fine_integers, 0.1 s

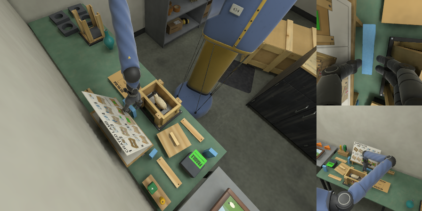R 811 -390 122, 12 -5 -99, -93 34 -14, 37, tips 0 -30 176, 15 29 178, -15 29 178. Base. Camera 1121 -84 1059, -40 -15 -90, -47 88 6
81062,-38964,12168,-17549,25137,-1784,3663,0,-3032,17630,1517,2868,17811,-1517,2893,17810,0,0,0

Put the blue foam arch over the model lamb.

81050,-38961,12185,-17550,25139,-1780,2848,0,-2632,17630,1517,2368,17811,-1517,2393,17810,-3,4,-1
